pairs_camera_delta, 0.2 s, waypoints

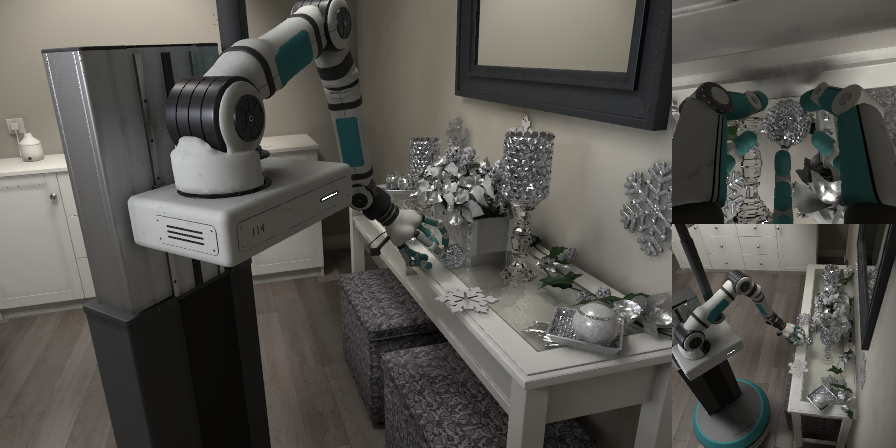R 251 70 1312, 76 59 29, 49 -80 34, 58, tips 0 -38 147, 36 -12 147, 22 31 147, -22 28 144, -36 -12 147. Camera 558, -5 -94 -33

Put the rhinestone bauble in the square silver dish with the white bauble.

position x=+2 y=+10 z=+2 rotation rx=-0.3 ry=-0.7 rz=+1.7 grip=-11 thumb thumb_x=+0 thumb_y=+0 thumb_z=+0 index index_x=+0 index_y=+0 index_z=+0 middle middle_x=+0 middle_y=+0 middle_z=+0 ring ring_x=+12 ring_y=-13 ring_z=-4 little little_x=+0 little_y=+0 little_z=+0
